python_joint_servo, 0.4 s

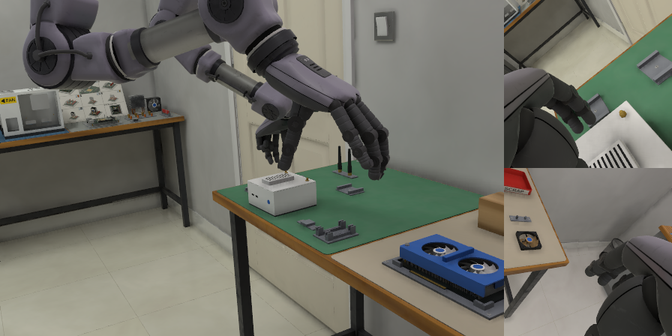R joints -14 8 119 5 -68 4, 401 -301 304, 0 0 -100, 100 0 0, 96, tips 15 -12 123, 26 105 124, 5 106 125, -16 106 122, -40 102 103. L joints -31 0 91 -24 -89 144, 92 364 120, 1 1 -100, 73 -68 0, 54, tips 15 -12 125, 24 -81 125, 5 -81 126, -11 -40 66, -27 -38 59. Torso joints 763. Base. Camera 562 -918 475, -38 89 -26, 92 38 -7
right.servo_j([-0.246, 0.138, 2.079, 0.096, -1.185, 0.072])
right.gripper.move(0.096)
right.move_thumb(0.015, -0.012, 0.123)
right.move_index(0.026, 0.105, 0.124)
right.move_middle(0.005, 0.106, 0.125)
right.move_ring(-0.016, 0.106, 0.122)
right.move_little(-0.040, 0.102, 0.103)
left.servo_j([-0.538, 0.004, 1.586, -0.425, -1.549, 2.522])
left.gripper.move(0.054)
left.move_thumb(0.015, -0.012, 0.125)
left.move_index(0.024, -0.081, 0.125)
left.move_middle(0.005, -0.081, 0.126)
left.move_ring(-0.011, -0.040, 0.066)
left.move_little(-0.027, -0.038, 0.059)
torso.move(0.763)
base.move(0.000, 0.000, 0.000)

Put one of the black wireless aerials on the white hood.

right.servo_j([-0.248, 0.133, 2.080, 0.092, -1.183, 0.070])
left.servo_j([-0.541, 0.006, 1.589, -0.423, -1.547, 2.522])
left.move_thumb(0.015, -0.012, 0.124)
left.move_middle(0.005, -0.081, 0.125)
base.move(-0.081, 0.059, -0.208)
